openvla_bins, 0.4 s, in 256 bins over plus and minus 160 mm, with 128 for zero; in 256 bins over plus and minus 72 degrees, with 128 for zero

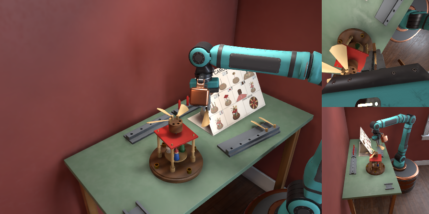R 187 1 1228, 14 90 42, 96 -3 -27, 8. Camera 961, -4 -83 -56

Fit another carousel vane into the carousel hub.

74 127 96 109 83 105 0
